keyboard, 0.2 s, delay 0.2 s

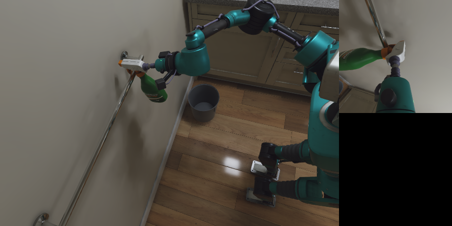R -167 537 431, -91 31 26, -29 -95 10, 0. Camera 1710, -14 89 43, 99 16 0

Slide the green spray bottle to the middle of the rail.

-
